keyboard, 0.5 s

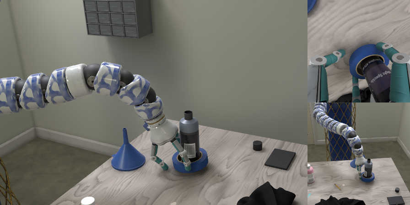R 25 671 1124, 37 93 3, 93 -37 9, 95, tips 0 -46 147, 57 20 147, -57 20 147. Camera 703, -3 38 92, 100 8 0

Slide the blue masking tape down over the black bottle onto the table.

> a21 r26 s3 l1 z47 thumb 0 -17 -1 index 16 12 -1 middle -16 13 -1
